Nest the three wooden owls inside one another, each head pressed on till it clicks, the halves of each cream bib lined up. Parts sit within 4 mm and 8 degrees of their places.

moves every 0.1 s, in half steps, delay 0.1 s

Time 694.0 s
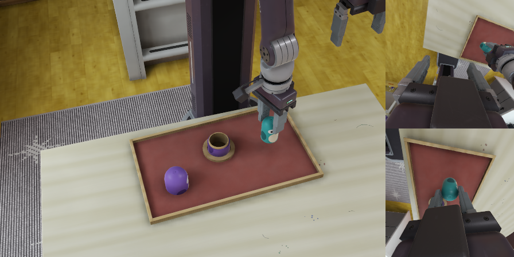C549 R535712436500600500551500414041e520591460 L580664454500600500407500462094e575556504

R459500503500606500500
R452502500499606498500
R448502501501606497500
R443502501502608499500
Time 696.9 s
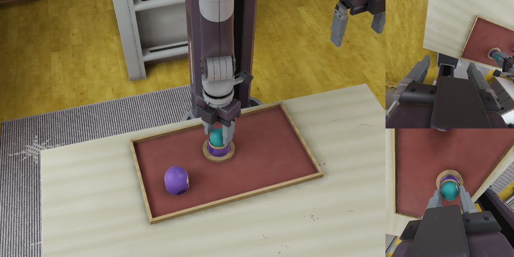C549 R505722435499600500422500563054e498597452 L580664454500600500407500462094e575556504

R498502501499500498500
hold
hold
hold
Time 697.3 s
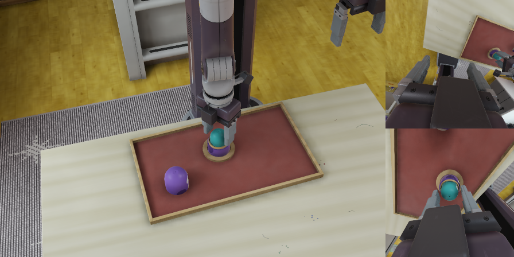C549 R505723435500600500422500563054e499597452 L580664454500600500407500462094e575556504

R497488502
R496476501500500500519
R489468495
R481468486
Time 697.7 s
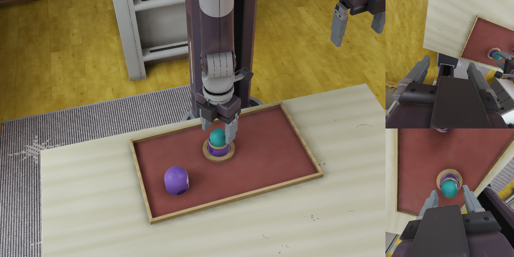C549 R505719435499600500422500563073e498595452 L580664454500600500407500462094e575556504

R463480465501498497500
R442494445
R425502430500498500500
R420504421
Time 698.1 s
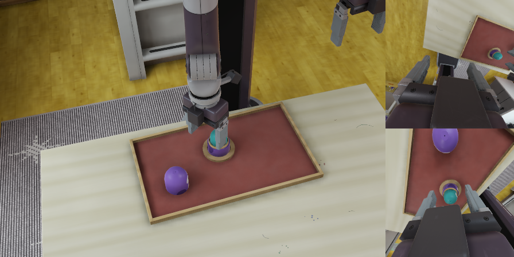C549 R496715426500600500422500562073e491592451 L580664454500600500407500462094e575556504

R422512425500498500500
R431522435
R452520455498498501500
R469514475
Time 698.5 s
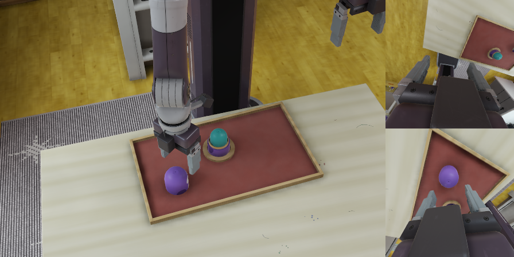C549 R481718411501600501421500561073e480601449 L580664454500600500407500462094e575556504

R485508488
R496506498
hold
R497504502500500500500
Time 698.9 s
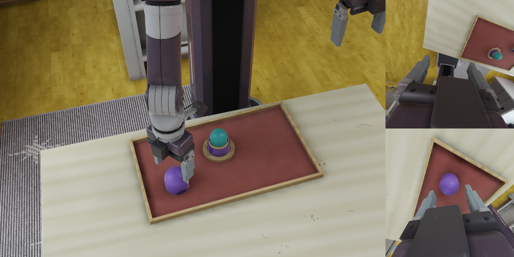C549 R479719408500600500421500561073e478604449 L580664454500600500407500462094e575556504

hold
hold
hold
hold
R500510500
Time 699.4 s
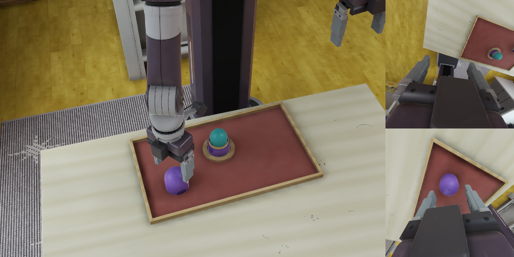C549 R478720408500600500421500561073e478605449 L580664454500600500407500462094e575556504

R500522500
R498534501
R498538501
R498528501
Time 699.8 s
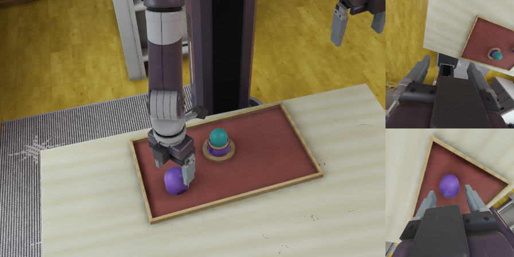C549 R479723408500600500421500561073e478609448 L580664454500600500407500462094e575556504

R498516501
hold
R497502502
R497500502500500500478
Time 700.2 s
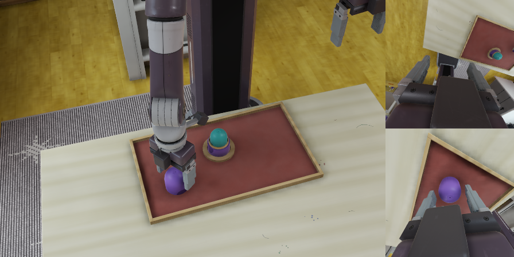C549 R479727408500600500421500561073e478613448 L580664454500600500407500462094e575556504

hold
hold
hold
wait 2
R497490502
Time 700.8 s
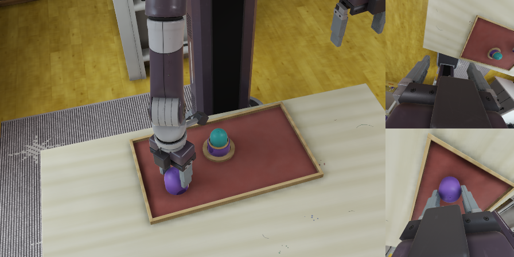C549 R479727408500600500421500561054e478612448 L580664454500600500407500462094e575556504

R499476503500496500500
R503450508500482500500
R510430515500466500500
R519426526502442499500
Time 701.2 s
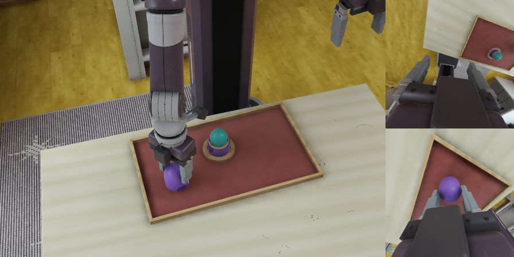C549 R479722409499600500417500556054e479606448 L580664454500600500407500462094e575556504

R530436535502420499500
R541460547502406499500
R548484552500402500500
R552498557501402502500
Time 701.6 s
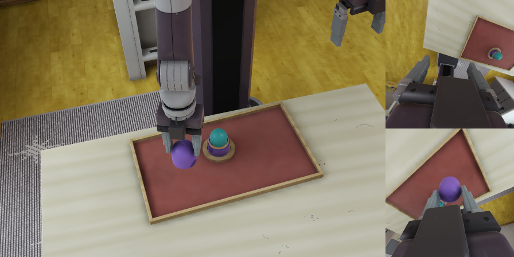C549 R486708415500600499400500507054e483590451 L580664454500600500407500462094e575556504

R553502559503402501500
R549502556502402499500
R546502551502402499500
R537502545502408499500
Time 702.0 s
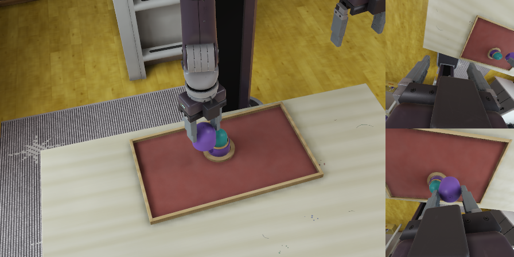C549 R497707427500600499421499438054e491585454 L580664454500600500407500462094e575556504

R529502536502420499500
R517502522500446500500
R508502512500468500500
R502504506502486499500
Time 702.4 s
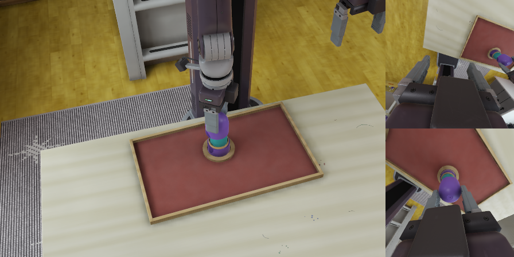C549 R504707434499600500467500406054e497584456 L580664454500600500407500462094e575556504

hold
hold
R496502501499500498500
hold
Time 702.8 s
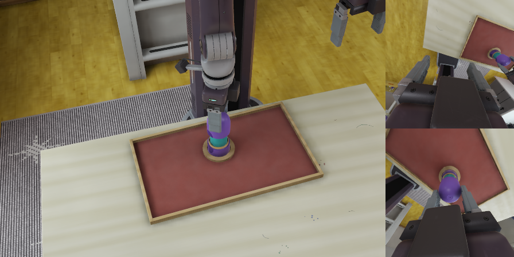C549 R505708435500600500473500404054e498584456 L580664454500600500407500462094e575556504

hold
R498502501
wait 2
R497502502
R497504502
R497510502
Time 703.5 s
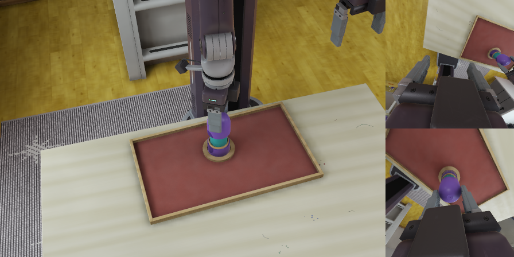C549 R505708435500600500473500404054e498584456 L580664454500600500407500462094e575556504

R497518502
R497526502
R497530502
R497530502
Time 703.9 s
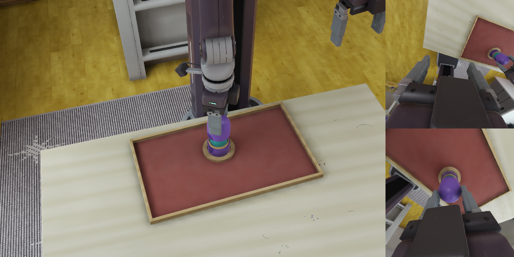C549 R505711435500600500473500404054e498587455 L580664454500600500407500462094e575556504

R498524501
R498518501
R498514501500500500490
R497512502500500500490
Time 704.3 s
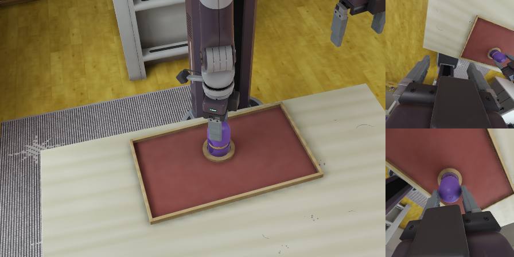C549 R505716435500600500473500404054e498592454 L580664454500600500407500462094e575556504

R497512502499500498490
R496514501
R497516502
R497518502
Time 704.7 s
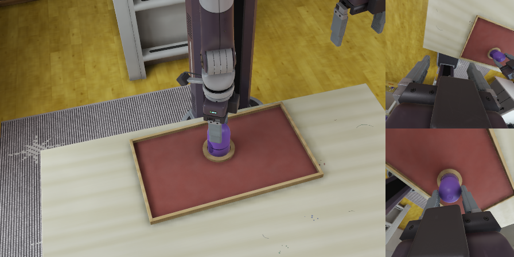C549 R505718435500600499473499404053e498593453 L580664454500600500407500462094e575556504

R497520502
R498522501
hold
R497522502
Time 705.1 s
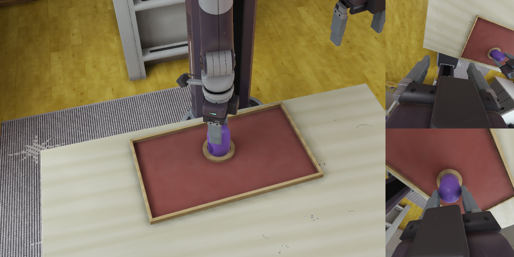C549 R505719435500600499473499404053e498594453 L580663455500600500407500462094e575557504

R497518502
R498508504
R498500504502500499507
R498492504
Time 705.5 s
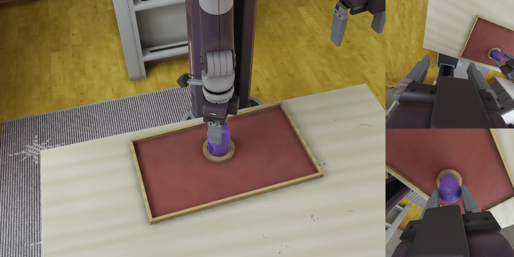C549 R505719435500600499473499404053e498594453 L580664454500600500407500462094e575557504

R498488504
R497490502
hold
hold
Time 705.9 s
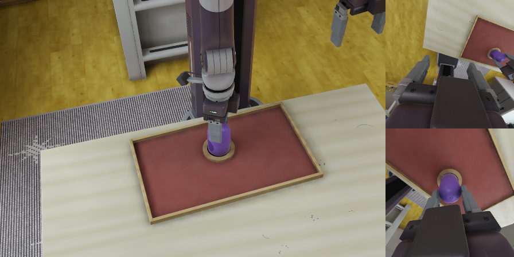C549 R505717435500600500473500404054e498592453 L580664454500600500407500462094e575556504

hold
hold
hold
R497506502
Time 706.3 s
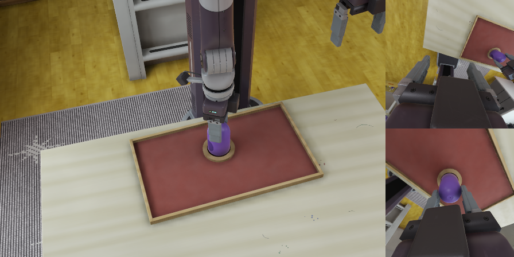C549 R505717435500600500473500404054e498592453 L580664454500600500407500462094e575556504

R497512502
R497512502
R498508501500500500515
hold
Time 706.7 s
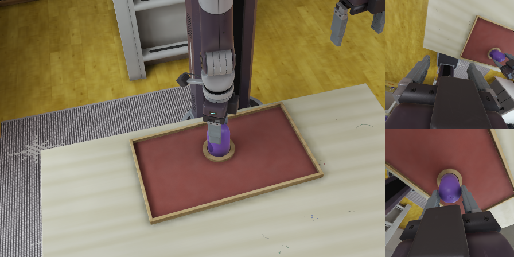C549 R505719435500600500473500404054e498594453 L580664454500600500407500462094e575556504

hold
hold
hold
hold
R497488502
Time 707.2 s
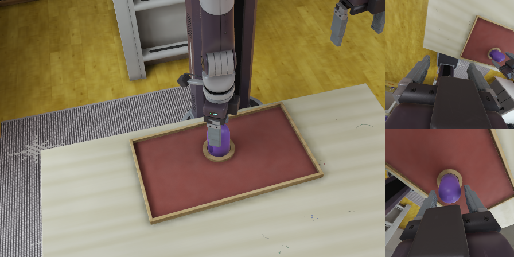C549 R505719435499600500473500404069e498594453 L580664454500600500407500462094e575556504

R497468502499500498503
R497438509
R493416522e509418521 Le513512491
R489412548502500499500
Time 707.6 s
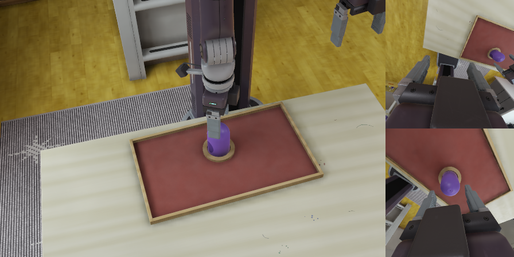C549 R505709436500600499473499404072e498587455 L580664454500600500407500462094e575556504

R484422570
R485450565
R487478547
R491496523
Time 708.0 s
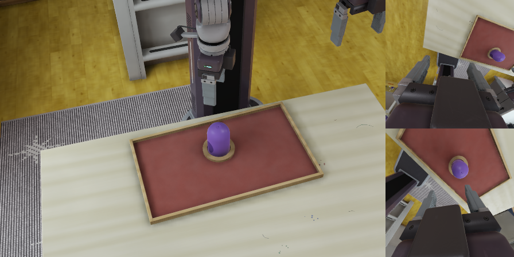C549 R502695448499600499473499404072e497570462 L580664455500600500407500462094e575557504

hold
hold
hold
R498502504
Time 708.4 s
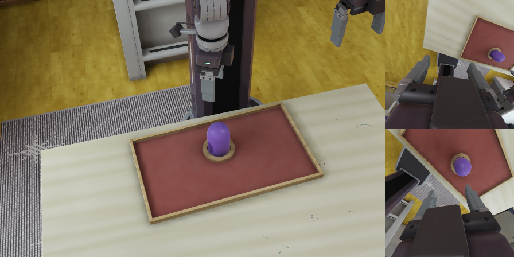C549 R502694450499600500473500404072e496569463 L580664454500600500407500462094e575557504

hold
hold
hold
R497502499
hold
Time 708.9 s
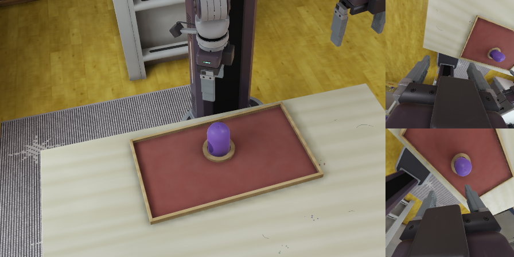C549 R502694450499600500473500404072e497569463 L580664454500600500407500462094e575557504

hold
hold
hold
hold
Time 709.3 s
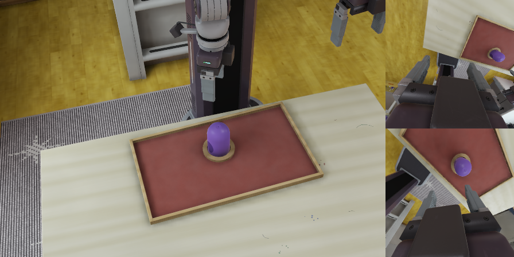C549 R502694450499600500473500404072e497569463 L580664454500600500407500462094e575557504

hold
hold
hold
hold
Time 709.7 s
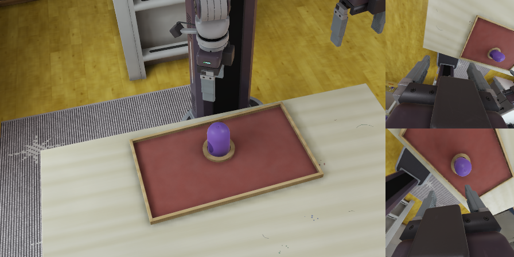C549 R502694450499600500473500404072e497569463 L580664454500600500407500462094e575557504

done
